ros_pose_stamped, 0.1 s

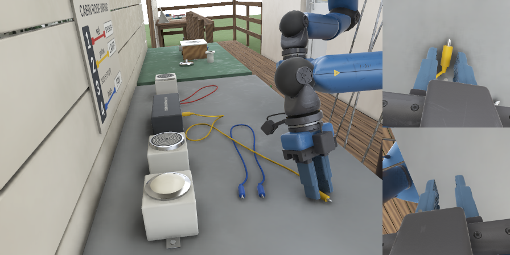R 247 -22 77, 5 34 -94, 99 -14 0, 26. L 329 302 18, -15 31 -94, 91 43 0, 27. Base. Camera 590 772 383, -4 -91 -40, -99 8 -8
right_pose: {position: {x: 0.2473, y: -0.0215, z: 0.0773}, orientation: {x: -0.743, y: -0.646, z: -0.130, w: 0.113}}
right_gripper: {position: 0.0263}
left_pose: {position: {x: 0.3290, y: 0.3024, z: 0.0177}, orientation: {x: -0.528, y: -0.831, z: -0.092, w: 0.148}}
left_gripper: {position: 0.0265}
base: {forward: 0.0000, left: 0.0000, turn_left: 0.000}

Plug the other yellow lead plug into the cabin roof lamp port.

right_pose: {position: {x: 0.2475, y: -0.0216, z: 0.0774}, orientation: {x: -0.743, y: -0.646, z: -0.130, w: 0.113}}
left_pose: {position: {x: 0.3292, y: 0.3025, z: 0.0179}, orientation: {x: -0.528, y: -0.831, z: -0.093, w: 0.147}}
left_gripper: {position: 0.0000}
